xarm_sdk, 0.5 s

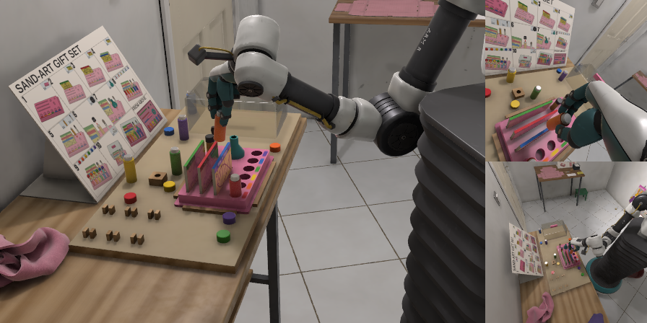R 423 -379 1035, 12 -8 -99, 9 -99 9, 17, tips 15 30 124, 24 62 125, 6 62 125, -10 42 56, -22 41 51. Base. Camera 646 716 1541, -20 -85 -48, -96 26 -5
arm.set_servo_cartesian([423.4, -378.8, 1035.3, 174.6, -6.6, 6.1])
arm.set_gripper_position(150)
arm.move_thumb(15.0, 30.2, 124.1)
arm.move_index(23.6, 61.8, 125.3)
arm.move_middle(5.9, 62.3, 125.1)
arm.move_ring(-10.4, 42.0, 56.2)
arm.move_little(-21.9, 41.4, 51.2)
base.move(0.0, 0.0, 0.0)

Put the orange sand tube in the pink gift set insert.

arm.set_servo_cartesian([392.5, -347.1, 958.9, 174.3, -7.5, 5.3])
arm.set_gripper_position(17)
arm.move_thumb(16.3, 41.4, 120.9)
arm.move_index(22.7, 56.5, 123.6)
arm.move_middle(5.5, 57.1, 122.9)
arm.move_ring(-10.6, 42.2, 56.0)
arm.move_little(-21.5, 41.5, 51.1)
base.move(0.0, -0.2, 0.0)
